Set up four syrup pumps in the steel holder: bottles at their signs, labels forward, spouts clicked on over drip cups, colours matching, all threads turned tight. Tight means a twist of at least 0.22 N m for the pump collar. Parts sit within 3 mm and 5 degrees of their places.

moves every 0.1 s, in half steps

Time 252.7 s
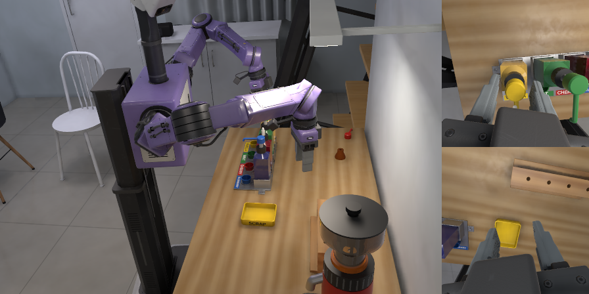C531 R546673498500600500515500401050e475608455 L531682616524597489456500410046e472614691

L504468500498486496500
L521472501497472493500
L543488501497460488500
L572514503496446482500e533472466
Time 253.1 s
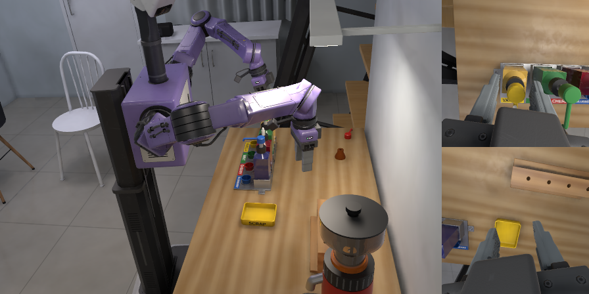C531 R546673499500600500515500401050e475608455 L535678616530595492471501404046e472611690

L599532503495438480500e554468451
L618548505497438479500e571472436
L627554505497442479500e581476425
L629560504499448480500e587488418
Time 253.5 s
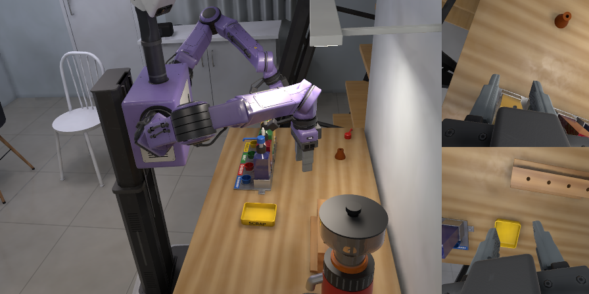C531 R546673498500600500515500401050e475609455 L553685617540591502504501400046e482606680

L629560504500452482500e588500415
L629562504501458484500e589514412
L630562506502460486500e586526411
L629564504502464486500e583540411
